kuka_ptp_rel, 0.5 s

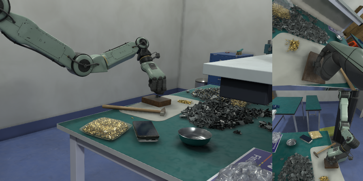R joints -33 51 59 -38 -106 85, 731 280 46, 5 5 -100, 46 -89 -2, 0, tips 22 48 128, 26 64 130, 8 53 78, -14 51 69. Torso joints 458. Camera 554 -1070 370, 5 97 -22, 100 -4 4

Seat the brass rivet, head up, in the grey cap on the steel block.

PTP_REL {A1 0.04, A2 -0.07, A3 -0.41, A4 0.09, A5 0.41, A6 0.27}
